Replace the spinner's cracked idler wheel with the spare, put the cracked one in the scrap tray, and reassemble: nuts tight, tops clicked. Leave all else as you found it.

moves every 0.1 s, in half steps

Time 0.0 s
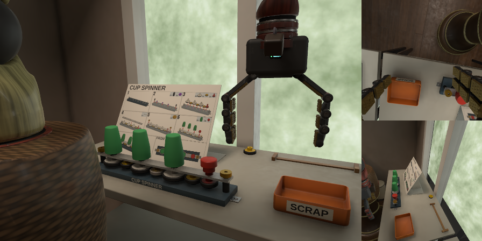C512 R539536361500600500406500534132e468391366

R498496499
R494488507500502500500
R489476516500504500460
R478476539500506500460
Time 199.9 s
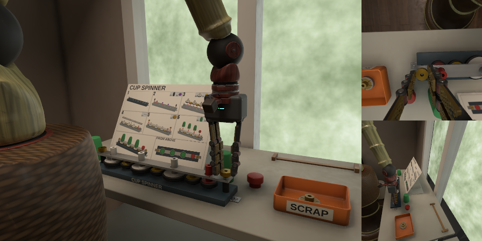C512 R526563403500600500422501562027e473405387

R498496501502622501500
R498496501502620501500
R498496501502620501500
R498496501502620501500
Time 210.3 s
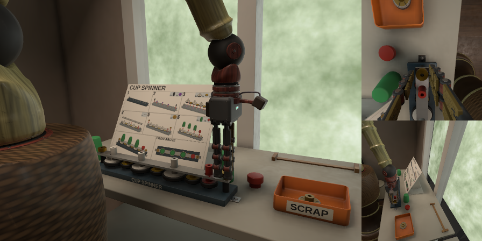C512 R526564403500600500460500409036e473406387

R496496501500430500500
hold
hold
R499496498500500500500
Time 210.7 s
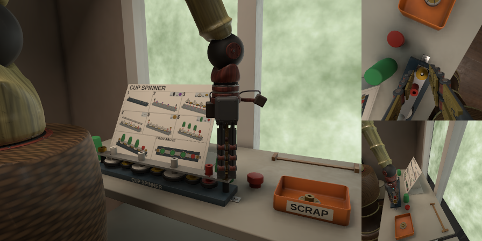C512 R526564403500600500489500401034e473406387

hold
hold
hold
hold
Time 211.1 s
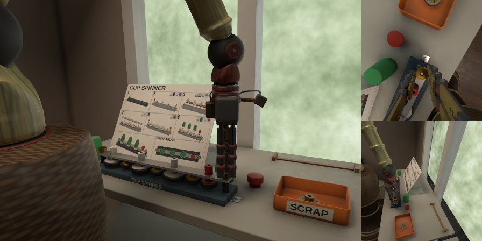C512 R525564403500600500489500401027e473406387

R498496499500500500490
hold
hold
hold
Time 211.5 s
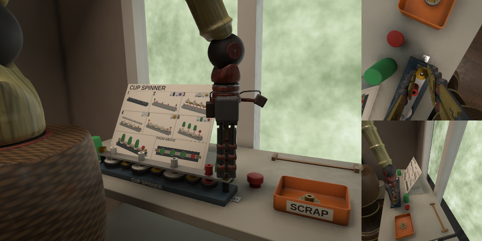C512 R525564403500600500489500401027e473406387

hold
hold
R498498499501544498500
R498498499501588498500
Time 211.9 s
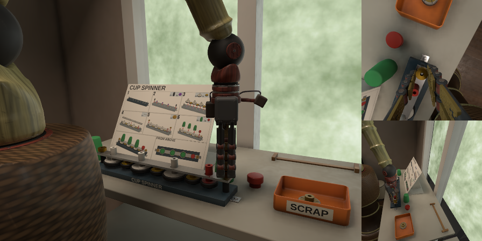C512 R525564403500600500477500403027e473406387

R498498499500604500500
R498498499500606500500
R499498498500606500500
R499498498500606500500
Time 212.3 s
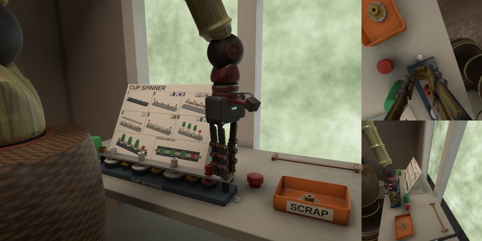C512 R526564403500600500415500448027e473406387

R499498498500606500500
R496498499500606500500
R496498499500606500500
R496498499500606500500
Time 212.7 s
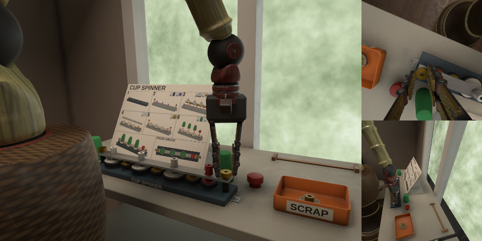C512 R526564403500600500403500524027e473406387

R496498499500606500500
R496498499500606500500
R496498499500606500500
R496498499500606500500
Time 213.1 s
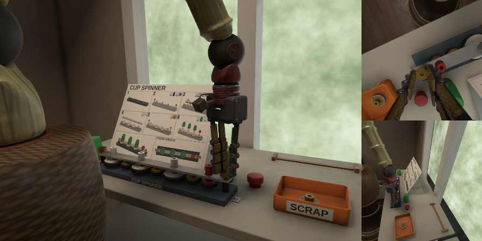C512 R526564403500600500449500586027e473406387

R496498499500606500500
R496498501500602500500
R496498501500582500500
R496498501500558500500
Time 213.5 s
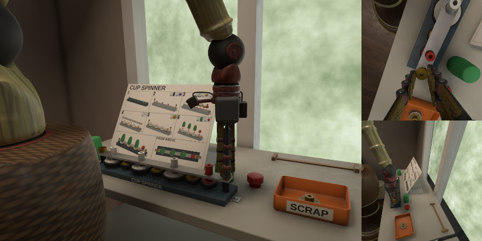C512 R526564403500600500518500598027e473406387

R496498501500546500500
R496498501500544500500
R496498501500544500500
R496498501500544500500
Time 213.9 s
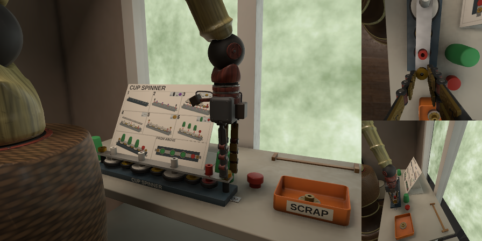C512 R526564403500600500550500586027e473406387

R498498501500544500500
R498498501500544500500
R498496501500544500500
R498496501500546500500
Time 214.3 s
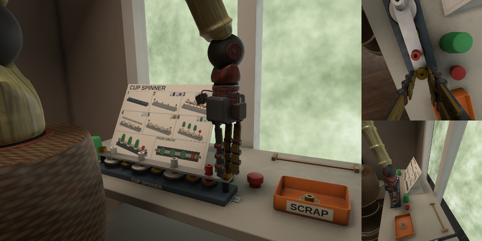C512 R526564403500600499576500565027e473406387

R498496501502546501500
R498496499500492500500
hold
hold
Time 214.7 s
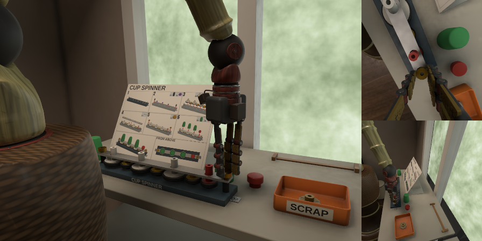C512 R526564403500600499580501560027e473406387

hold
hold
R496496499500510500500
R496496499500522500500
R496496499502520501500
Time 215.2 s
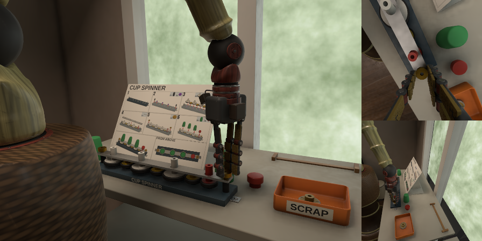C512 R526564403500600499584501555027e473406387

hold
R498496499
hold
R498496499500502500510
R498496499500502500509
hold
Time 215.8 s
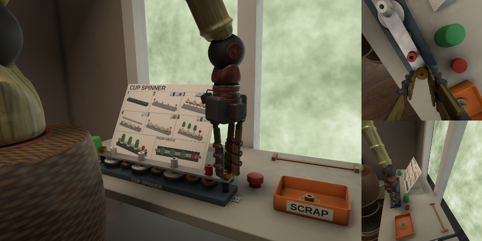C512 R526564403500600500585501552027e473406387

hold
hold
hold
hold
hold
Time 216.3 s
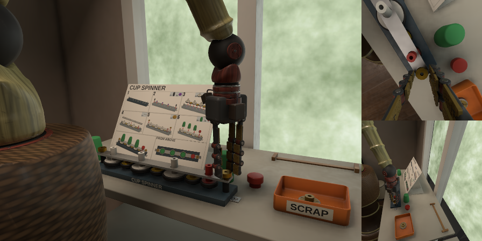C512 R526564403499600500586501551036e474406387

R498478499500484500500
R499458502500464500500
R512446510501438498500
R526450518500418500520
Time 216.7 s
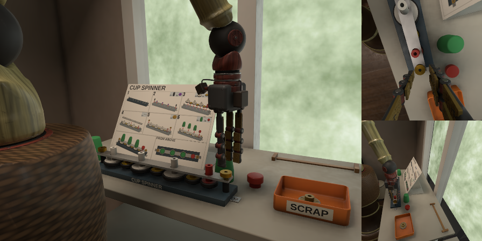C512 R527555404500600500563500577036e470402386

R546466528500408500500
R556488535500406500500
R561498539500406500500
R559502540500406500500
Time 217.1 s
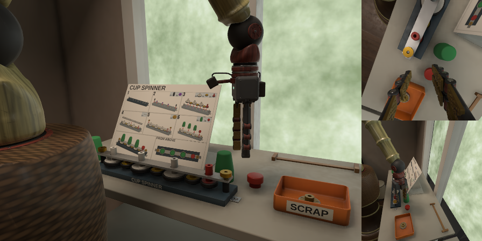C512 R540553412499600499498501600054e475405390

R554510537500406500500
R543526530502408499500
R526548516502408499500
R509562505502410499500
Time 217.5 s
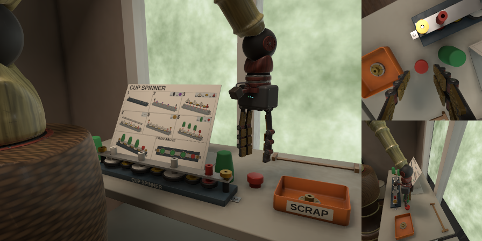C512 R549561418499600500434500576056e483413394

R498558499502430499500
R497542497501456498500
R497520497501478498500
hold
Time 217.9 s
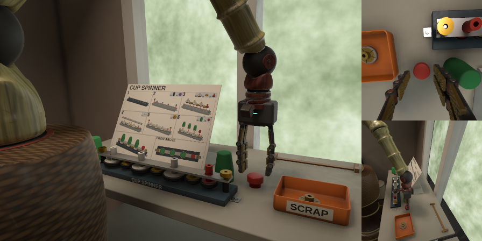C512 R548570418499600500415499553056e488419396

R498496499501500498500
hold
R498500499
R498514499
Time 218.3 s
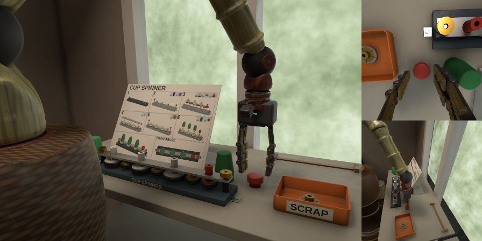C512 R549570418500600500416500553056e488419396

R498528499
R498528499
R498520499
R496508499
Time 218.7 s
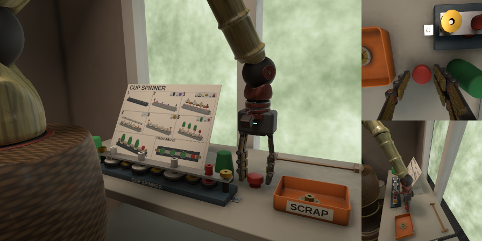C512 R549576418499600500416499554056e490423397

hold
hold
R499496498
hold
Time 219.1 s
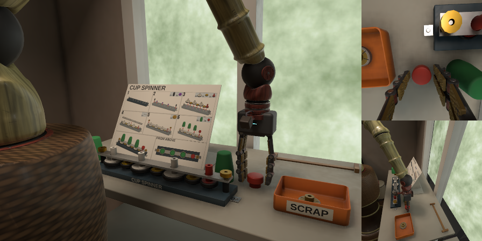C512 R549576418500600500416500554056e490423397

hold
R498496499500500500476
hold
hold
hold
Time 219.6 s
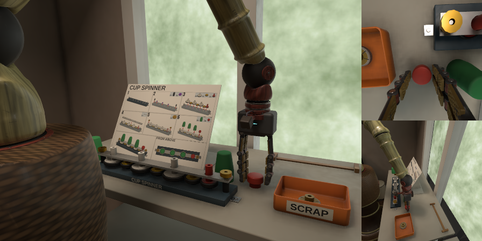C512 R549576418499600500416500554047e490423397

hold
hold
hold
hold
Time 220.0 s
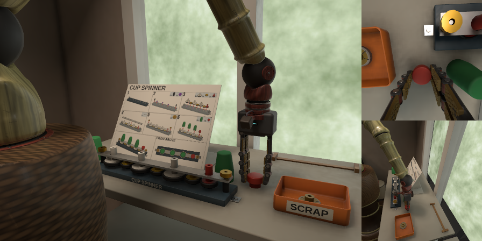C512 R549576418499600500416500554042e490423397

hold
hold
R496484499
R498464499
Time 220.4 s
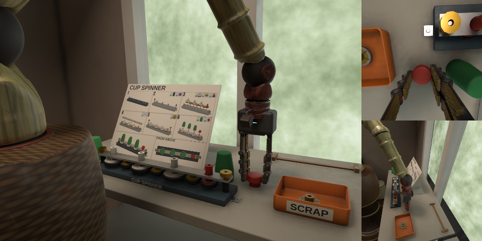C512 R549575418500600500416500554041e490423396

R498434499
R498408499
R490396497
R473402492
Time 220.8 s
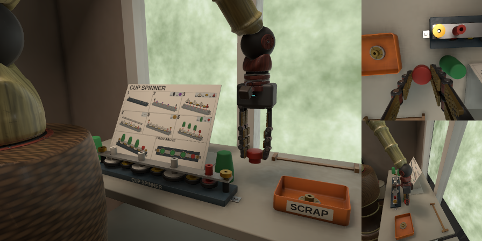C512 R547556417500600500416500554041e482412394

R446430486
R417466477
R398492472
R391498472
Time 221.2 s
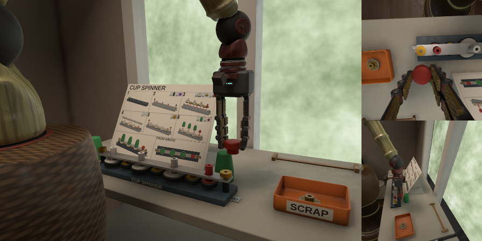C512 R529550413500600500416500554041e469401390

R405502476
R427514480
R454522486
R479524494500502500500
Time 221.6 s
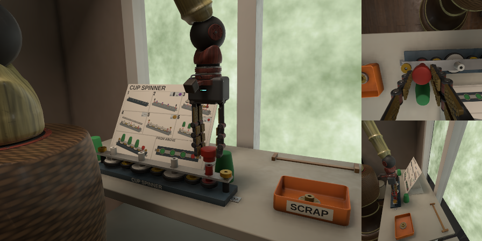C512 R516554409500600500416500554041e462398388

R494514498
R498504499500500500500
hold
hold
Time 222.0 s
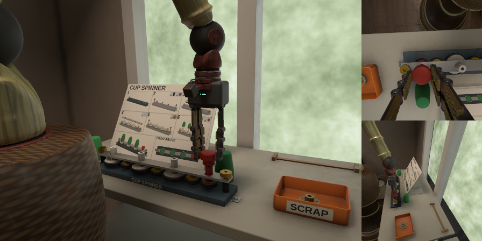C512 R516555409500600500416500554041e463399388

hold
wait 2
R497498497
R497502497
R496506499
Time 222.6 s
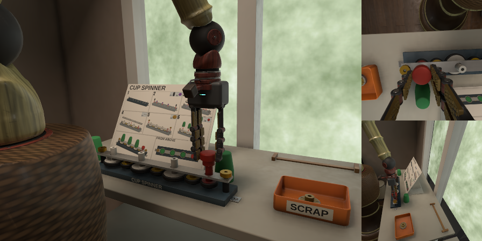C512 R516556409500600500416500554041e463399388

R498506499
R498506499
R498506499
R499506498
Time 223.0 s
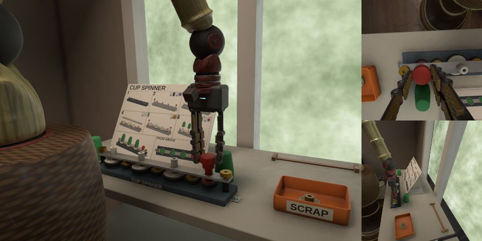C512 R516558409500600500416500554041e465400389

R499506498
R498506499
R496506499
R496506499
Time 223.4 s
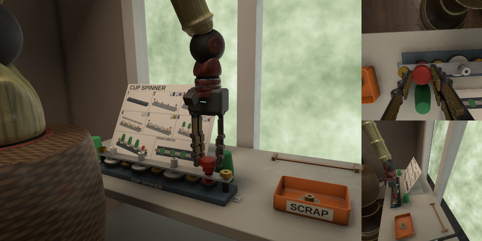C512 R516560409500600500416500554041e466402390

R498496499
R496496499
hold
hold
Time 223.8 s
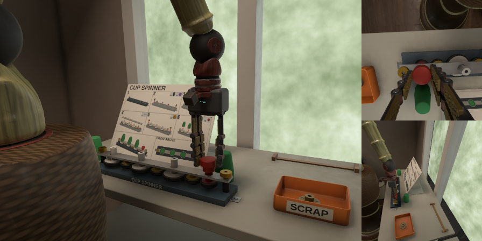C512 R516560409500600500416500554041e466402390

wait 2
R495506496
R493514496
R491522495
R491526495
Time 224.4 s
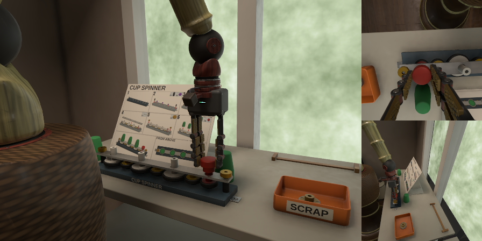C512 R516560409501600501416500554041e466402390

R489528495
hold
hold
R493510496
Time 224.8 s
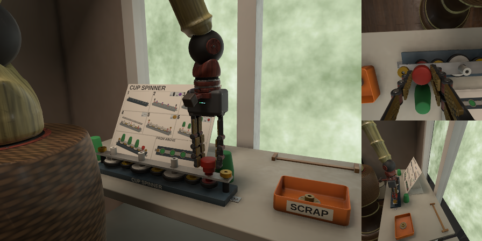C512 R516560409501600501416500554041e466402390

R495498496499500502515
R497496497
hold
hold
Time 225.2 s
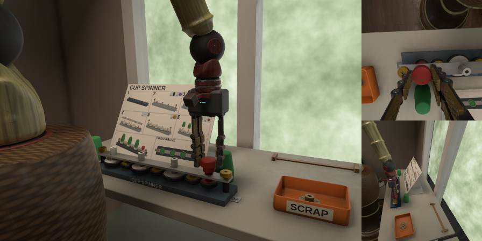C512 R516561409500600501416500554042e466402389

hold
hold
R498496499
hold
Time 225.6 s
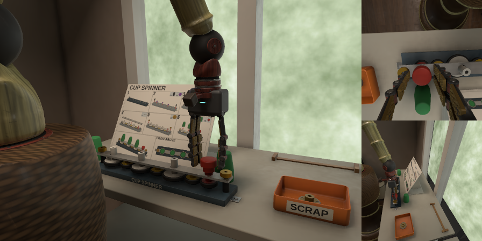C512 R516560409500600500416500554056e466402389

hold
hold
hold
hold
R498478499
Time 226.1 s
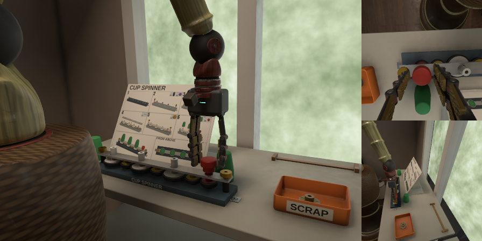C512 R515560409500600500416500554056e466402389

R499458502
R508442515
R519442533500500500512
R537462557
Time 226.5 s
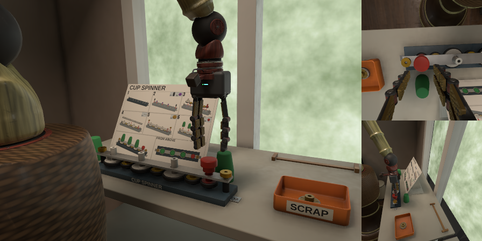C512 R519549414501600500416500554056e461397389

R547490574
R549512575
R541522564500500500500
R520530537
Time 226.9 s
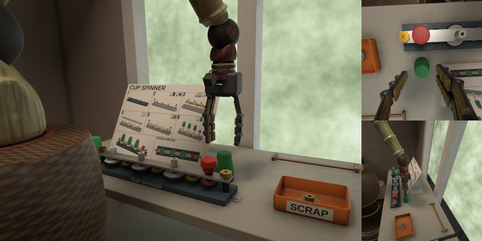C512 R529552429499600499416500554068e468403397

R505530512
R496518499
hold
R497498497
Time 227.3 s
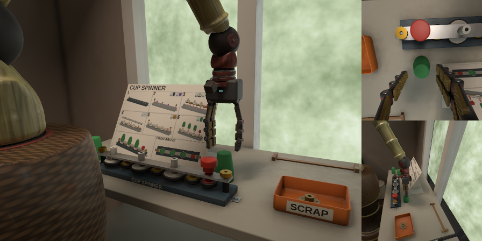C512 R529556430500600500416500554068e471406399

hold
hold
R498498499
R498498499
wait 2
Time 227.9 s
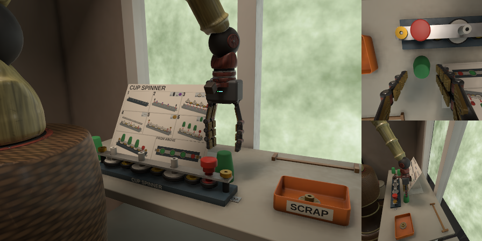C512 R529556430500600500416500554068e471406399

R496514499
R497534497
R497556497
R501566498
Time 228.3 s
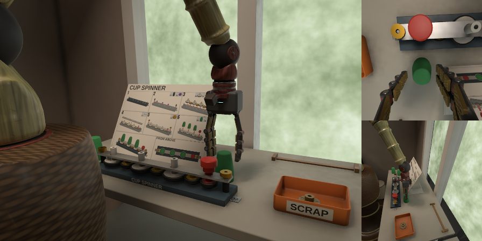C512 R529566430500600500416500554068e475410401

R496562499
R496546499
R498528499
R497516497
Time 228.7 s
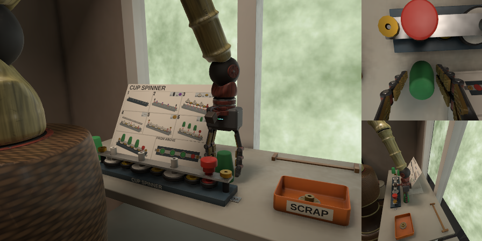C512 R529576430500600500416500554068e480417404

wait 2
R498496499
hold
R498498499500500500476
hold
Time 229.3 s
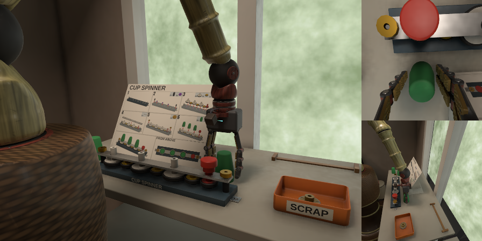C512 R529576430500600500416500554068e481418404

hold
hold
hold
hold
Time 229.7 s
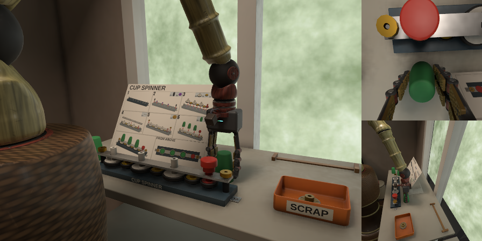C512 R529576430500600500416500554055e481418404

hold
hold
hold
hold
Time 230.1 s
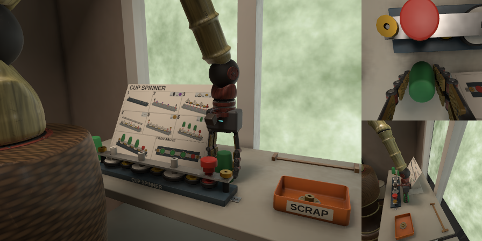C512 R529576430500600500416500554054e481418404

R498492499
R498474499
R498448499
R498418499
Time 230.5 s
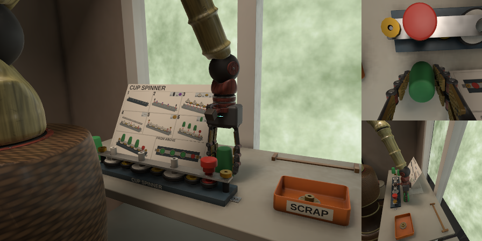C512 R529571430500600500416500554053e478415403

R494398498
R473400494
R447418490
R419450486
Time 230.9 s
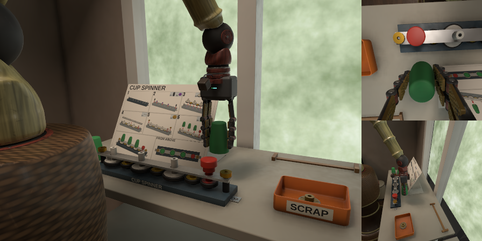C512 R523552428501600500416500554053e466401397

R399480482
R391498480
R395500481
R413508485
